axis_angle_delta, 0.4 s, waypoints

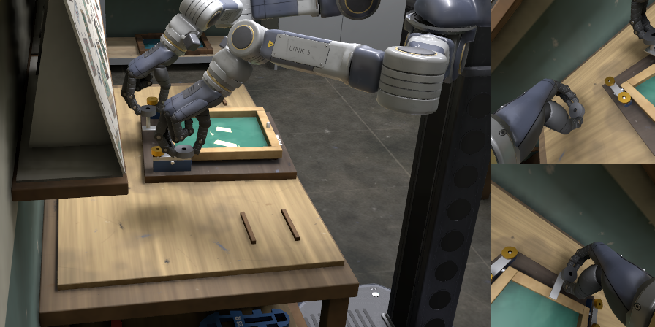R 595 -33 113, -1 0 -100, 100 -6 -1, 28, tips 15 22 124, 24 66 126, 6 66 125, -10 43 56, -22 42 51. L 552 202 130, 0 0 -100, -100 7 0, 28, tips 15 -24 125, 24 -67 126, 6 -67 125, -10 -42 56, -22 -42 51. Base. Camera 734 1411 727, -22 -86 -46, -97 22 5

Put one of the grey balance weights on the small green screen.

right position: 0.0 0.0 -0.2; rotation: 0.01 -0.90 0.43 0.6; gripper: 1.4; thumb: 0.1 1.2 -0.2; index: -0.1 -0.6 -0.2; middle: 0.0 -0.5 -0.2; ring: 0.0 0.0 0.0; little: 0.0 0.0 0.0
left position: 0.0 0.0 0.0; rotation: -0.02 0.14 0.99 0.9; gripper: 1.3; thumb: 0.1 -1.4 -0.3; index: -0.1 0.8 -0.2; middle: 0.0 0.6 -0.2; ring: 0.0 0.0 0.0; little: 0.0 0.0 0.0
base: 0.0 0.0 0.0
